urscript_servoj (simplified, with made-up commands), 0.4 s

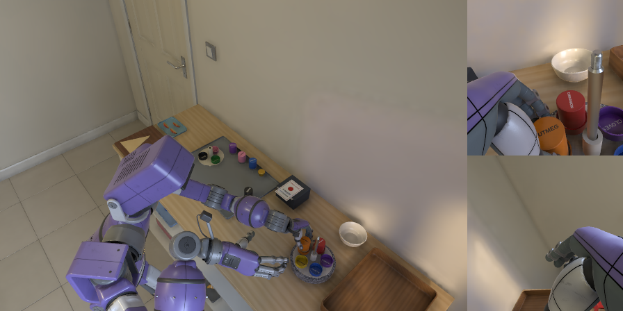R joints 110 52 -47 136 -126 97 -48, 469 -122 517, 60 63 -49, 74 -67 4, 96, tips 15 -12 123, 21 106 124, 4 106 125, -13 107 122. L joints 60 20 -37 84 3 -84 92, 634 180 89, 30 -22 -93, -58 -82 1, 36, tips 15 -18 125, 23 -69 125, 6 -69 125, -10 -43 55. Torso joints 477. Base. Camera 444 -614 1324, -8 72 -69, 100 9 -2
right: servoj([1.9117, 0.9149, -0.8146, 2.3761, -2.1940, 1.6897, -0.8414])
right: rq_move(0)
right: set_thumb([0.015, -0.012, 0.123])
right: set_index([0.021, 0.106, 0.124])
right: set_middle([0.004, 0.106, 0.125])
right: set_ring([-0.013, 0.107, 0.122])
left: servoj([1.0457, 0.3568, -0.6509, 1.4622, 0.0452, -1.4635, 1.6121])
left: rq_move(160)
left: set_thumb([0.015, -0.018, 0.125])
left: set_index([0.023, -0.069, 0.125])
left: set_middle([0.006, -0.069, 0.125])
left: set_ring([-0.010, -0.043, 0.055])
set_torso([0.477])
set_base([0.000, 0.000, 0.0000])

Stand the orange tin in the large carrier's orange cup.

left: servoj([1.0326, 0.3517, -0.6535, 1.4397, 0.0327, -1.4339, 1.6197])
left: rq_move(200)
left: set_thumb([0.016, -0.032, 0.122])
left: set_index([0.023, -0.063, 0.124])
left: set_middle([0.006, -0.062, 0.123])
left: set_ring([-0.010, -0.043, 0.056])
